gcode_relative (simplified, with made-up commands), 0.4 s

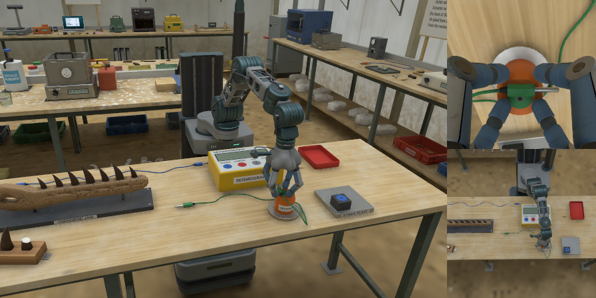R 670 95 93, 0 0 -100, -58 81 0, 44, tips 0 -32 157, 32 0 158, 0 32 157, -32 0 158. Base. Camera 1512 -336 695, -86 24 -44, 26 97 1

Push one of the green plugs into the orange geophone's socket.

G91 G1 X0.0 Y0.0 Z0.0 A0.0 B0.0 C0.0 S33.6
M100 (thumb) 0.0 5.0 0.0
M100 (index) -6.1 0.0 0.0
M100 (middle) 0.0 -5.7 0.2
M100 (ring) 6.6 0.0 0.1
